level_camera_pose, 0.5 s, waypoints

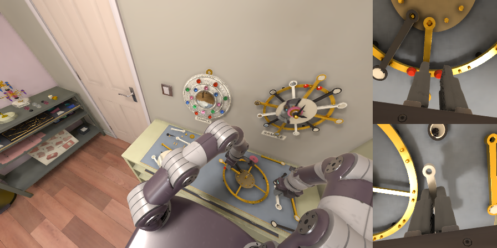R 493 741 212, 0 100 0, 93 0 -37, 9. L 270 740 366, 0 100 0, -72 1 -69, 19. Base. Camera 1607, 0 71 71, 100 0 0
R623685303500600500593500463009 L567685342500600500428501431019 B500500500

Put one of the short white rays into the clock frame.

R617683312500600500589500545000 L533683351500600500409500459030
